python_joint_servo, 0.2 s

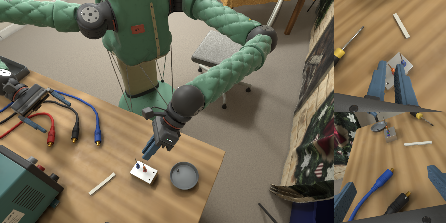R joints 55 118 -61 132 -28 22 -54, 533 -514 130, 73 54 -42, 57 -82 -8, 110. L joints 91 12 -81 84 -80 56 -45, 809 -292 120, 6 -70 -71, -89 28 -35, 14. Torso joints 448. Camera 1109 -354 704, -56 26 -79, 46 89 -4
right.servo_j([0.960, 2.056, -1.056, 2.312, -0.486, 0.379, -0.936])
right.gripper.move(0.110)
left.servo_j([1.584, 0.205, -1.406, 1.472, -1.398, 0.976, -0.780])
left.gripper.move(0.014)
torso.move(0.448)

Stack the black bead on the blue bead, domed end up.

left.servo_j([1.593, 0.200, -1.410, 1.455, -1.400, 1.026, -0.940])
